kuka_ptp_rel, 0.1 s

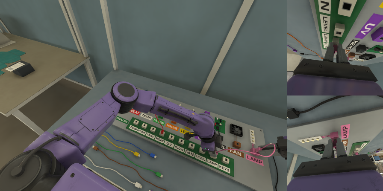R joints 80 52 76 53 -25 -86 -77, 580 -378 58, 0 51 -86, -100 -1 -1, 15. L joints 85 3 70 78 -67 -46 -9, 466 -166 58, 1 -51 -86, 100 1 0, 15. Torso joints 737. Base. Camera 119 37 692, 61 30 -73, 45 -89 0

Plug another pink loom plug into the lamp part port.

R: PTP_REL {A1 0.07, A2 0.07, A3 -0.02, A4 0.15, A5 -0.05, A6 0.04, A7 0.07}
R: GRIP(0.0)
L: PTP_REL {A1 0.05, A2 0.05, A3 -0.01, A4 0.10, A5 -0.01, A6 0.03, A7 0.04}
L: GRIP(0.0)
